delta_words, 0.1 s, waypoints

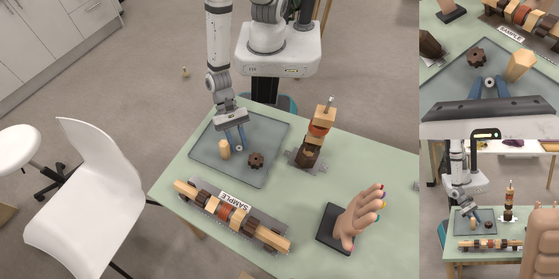R 8 635 402, 21 70 -68, -95 0 -30, 29. Camera 656, -12 82 57, 99 14 0

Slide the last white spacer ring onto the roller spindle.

R up 1 close 29
